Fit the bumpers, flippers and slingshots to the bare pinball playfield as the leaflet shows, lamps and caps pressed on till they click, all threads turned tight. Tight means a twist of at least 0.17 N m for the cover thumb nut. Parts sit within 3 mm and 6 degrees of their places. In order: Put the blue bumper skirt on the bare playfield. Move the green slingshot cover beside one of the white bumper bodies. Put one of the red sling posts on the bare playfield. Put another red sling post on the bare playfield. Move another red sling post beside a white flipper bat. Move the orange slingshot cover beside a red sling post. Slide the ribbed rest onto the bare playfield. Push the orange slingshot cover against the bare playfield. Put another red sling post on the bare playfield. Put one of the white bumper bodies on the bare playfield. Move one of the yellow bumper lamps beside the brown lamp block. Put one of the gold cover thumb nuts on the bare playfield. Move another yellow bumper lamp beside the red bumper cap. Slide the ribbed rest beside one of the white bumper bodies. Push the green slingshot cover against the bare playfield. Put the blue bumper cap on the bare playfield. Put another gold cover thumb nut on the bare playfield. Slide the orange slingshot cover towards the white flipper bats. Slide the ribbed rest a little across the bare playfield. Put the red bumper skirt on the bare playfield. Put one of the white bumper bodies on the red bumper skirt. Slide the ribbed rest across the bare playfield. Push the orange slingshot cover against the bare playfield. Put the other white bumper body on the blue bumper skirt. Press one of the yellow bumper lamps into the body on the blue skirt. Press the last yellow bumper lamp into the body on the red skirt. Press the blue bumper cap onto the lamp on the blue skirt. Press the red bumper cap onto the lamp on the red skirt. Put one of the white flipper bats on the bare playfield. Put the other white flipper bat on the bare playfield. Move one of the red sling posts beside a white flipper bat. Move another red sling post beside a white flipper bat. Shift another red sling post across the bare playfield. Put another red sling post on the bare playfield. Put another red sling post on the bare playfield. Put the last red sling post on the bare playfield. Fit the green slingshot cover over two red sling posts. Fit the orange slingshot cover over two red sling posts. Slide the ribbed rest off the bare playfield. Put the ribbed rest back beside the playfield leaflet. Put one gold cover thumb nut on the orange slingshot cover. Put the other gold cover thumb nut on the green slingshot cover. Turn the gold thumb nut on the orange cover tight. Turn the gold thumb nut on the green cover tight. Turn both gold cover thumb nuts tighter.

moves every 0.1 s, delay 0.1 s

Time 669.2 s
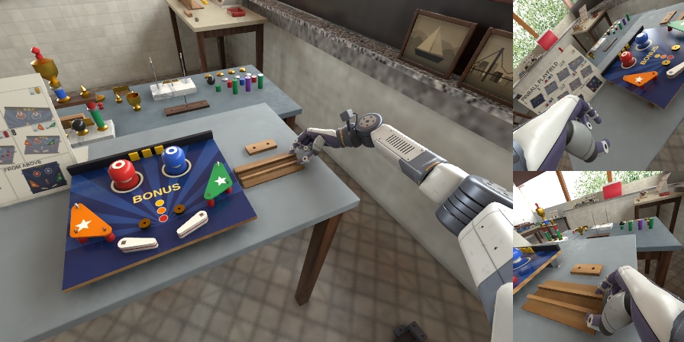C544 R532628399431565469459499591022t516518624i515567626m506545563r490542556l478541551e594586314 L374580288500600500510500401019t515476624i515430625m506456574r490460566l479461559e366575195 E487544

R501501500t500512498i501487497
R501500500t499500500i500499500
R501499500t500498500i500502500
R500499500t500496500i500504500
Rt500491500i500513500m500499503r500499502l500499502
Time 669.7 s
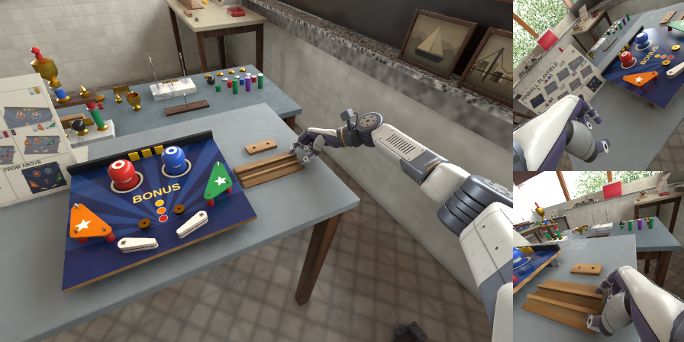C544 R533627399431566469459500591026t516516624i515570626m506545563r490542556l478541551e595586313 L374580288500600500510500401019t515476624i515430625m506456574r490460566l479461559e366575195 E487544

R499498501i500515499m500500506r501497503l501497503
R500493501t499498500i500510499m500500506r500499506l500498505
R502489502t499502500i500502500m500500506r500500504
R511484505m500499505r500500503l500500502
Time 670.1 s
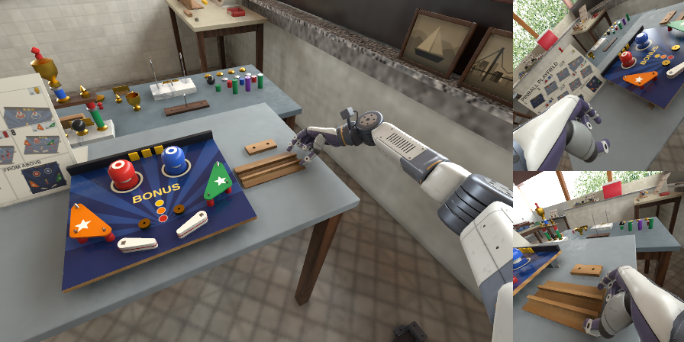C544 R533625399431566469459500591038t515510624i515583625m506544570r490540561l478539556e595585313 L374580288500600500510500401019t515476624i515430625m506456574r490460566l479461559e366575195 E487544

R519483508t500502500i500498500r500500502l501500502
R520486509r500500502
R514490507r500500502
R505491503r500500502l500500502
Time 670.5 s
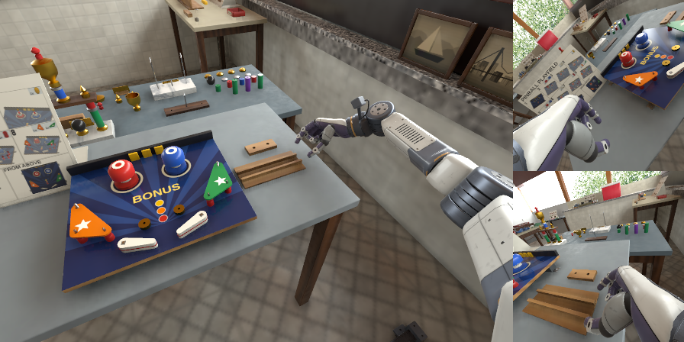C544 R540619402431565469459500591035t515512624i515581625m506543574r490540564l479539558e595582315 L374580288500600500510500401019t515476624i515430625m506456574r490460566l479461559e366575195 E487544

R498487499r500500502
R491477496e510488498
R488467494
R487462493
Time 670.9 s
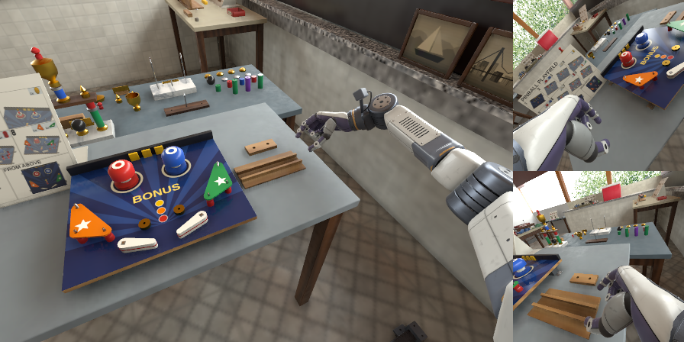C544 R537612401431566469459500591034t515512624i515581625m506543574r490540566l479539559e598578314 L374580288500600500510500401019t515476624i515430625m506456574r490460566l479461559e366576195 E487544

R486463493
R489470495
R493480497
R497491499
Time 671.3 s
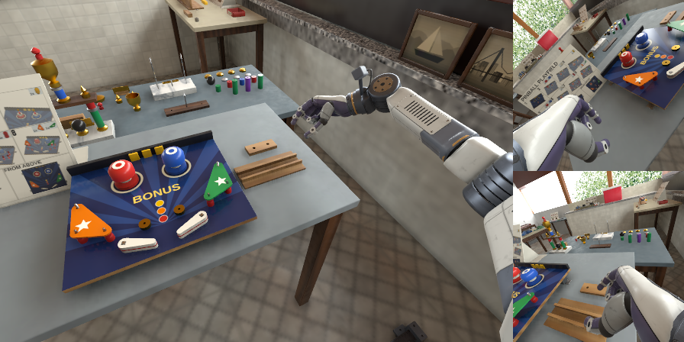C544 R533600399431566469459500591034t515512624i515581625m506543574r490540566l479539559e601574314 L374581288500600500510500401019t515476624i515430625m506456574r490460566l479461559e366576195 E487544

hold
hold
hold
B500501501
B499506504
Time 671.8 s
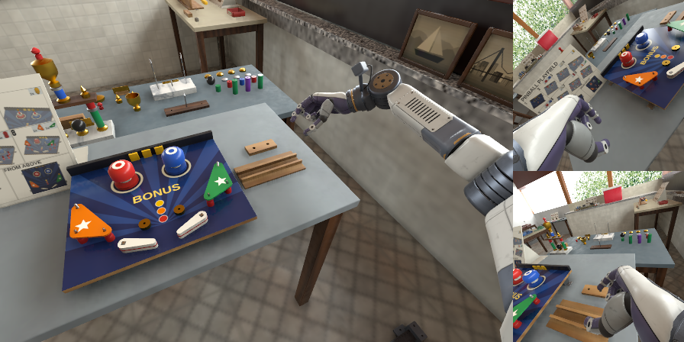C544 R533599399431566469459500591034t515512624i515581625m506543574r490540566l479539559e601573314 L374580288500600500510500401019t515476624i515430625m506456574r490460566l479461559e366576195 E487544

B497515512
B494527521
B492538530
B491548536
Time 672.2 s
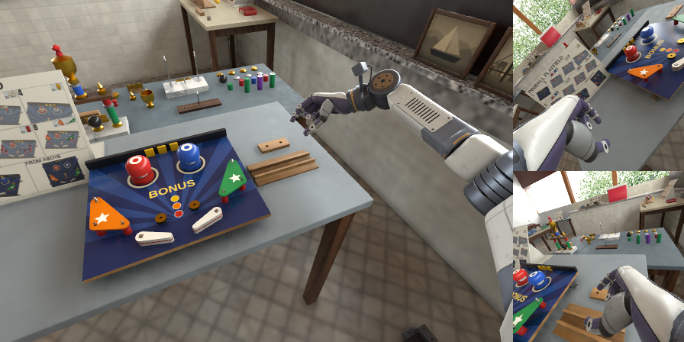C544 R532599399431565469459500591034t515512624i515581625m506543574r490540566l479539559e604573314 L374580288500600500510500401019t515476624i515430625m506456574r490460566l479461559e367575197 E487544

B491556543
B492562547
B493567551
B495569552
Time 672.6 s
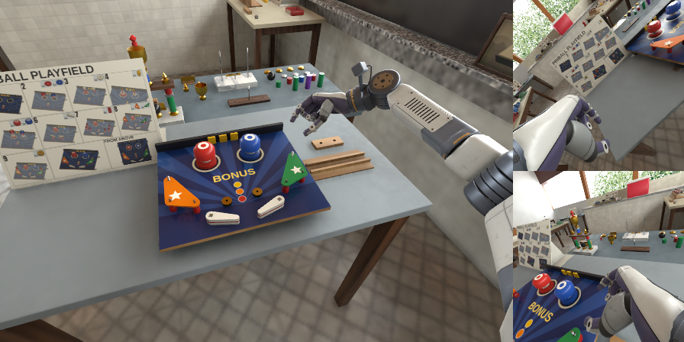C544 R532599399431565469459500591034t515512624i515581625m506543574r490540566l479539559e606573313 L374580288500600500510500401019t515476624i515430625m506456574r490460566l479461559e369576198 E487544

B498570553
B501566550
B503562547
B504555542
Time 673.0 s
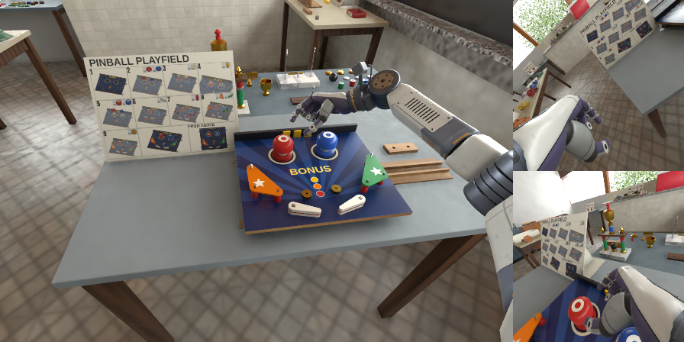C544 R533599399431566469459500591034t515512624i515581625m506543574r490540566l479539559e601573314 L374581288500600500510500401019t515476624i515430625m506456574r490460566l479461559e367576195 E487544

B505546536
R502500499 B506537529
B505526520
B503515512
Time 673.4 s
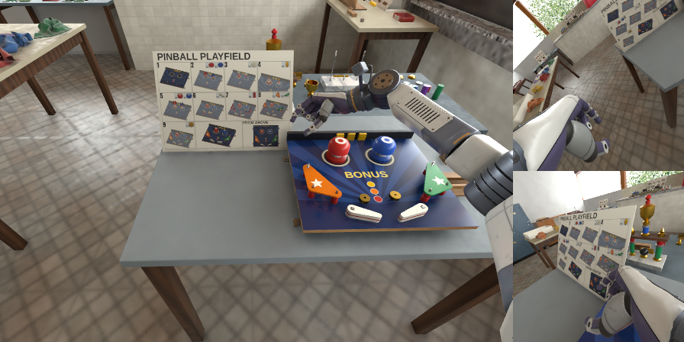C544 R533599399431566469459500591034t515512624i515581625m506543574r490540566l479539559e603573313 L374581288500600500510500401019t515476624i515430625m506456574r490460566l479461559e368576195 E487544

hold
hold
hold
hold
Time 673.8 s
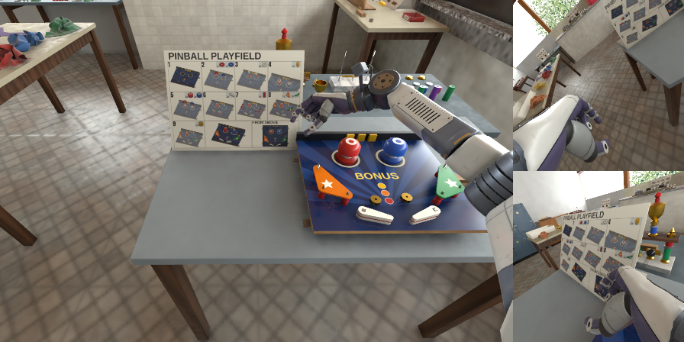C544 R532599399431566469459500591034t515512624i515581625m506543574r490540566l479539559e600573314 L374580288500600500510500401019t515476624i515430625m506456574r490460566l479461559e365576195 E487544

hold
hold
hold
hold
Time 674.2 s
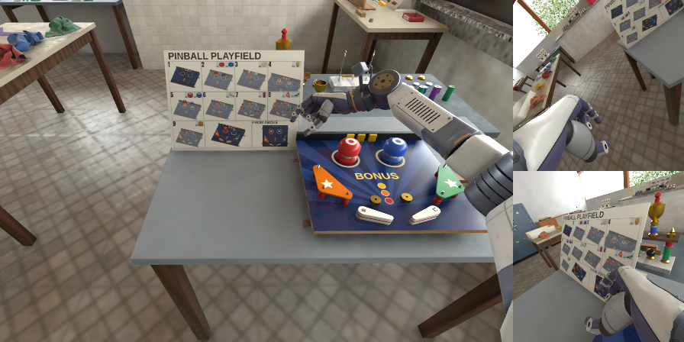C544 R533599399431566469459500591034t515512624i515581625m506543574r490540566l479539559e601573314 L374580288500600500510500401019t515476624i515430625m506456574r490460566l479461559e366576195 E487544

hold
hold
E493499
E471496
E441492
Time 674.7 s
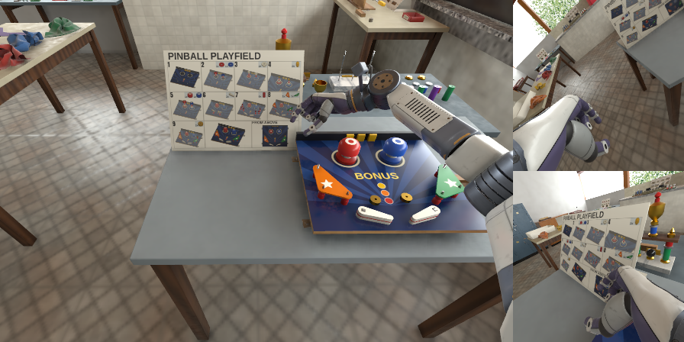C544 R530599399431566468458500591034t515512624i515581625m506543574r490540566l479539559e600573315 L373581286500600500512500401019t515476624i515430625m506456574r490460566l479461559e366576193 E487544

E414488
E405486
E418488
hold
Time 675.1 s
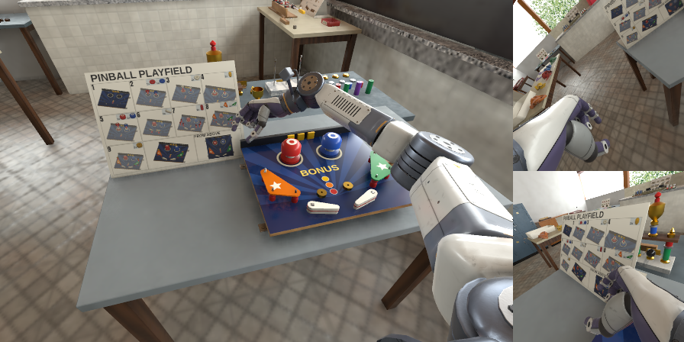C541 R474600400445566448431500572034t515512624i515581625m506543574r490540566l479539559e567574343 L362581242500600500543500410019t515476624i515430625m506456574r490460566l479461559e385577152 E468541

hold
hold
hold
hold
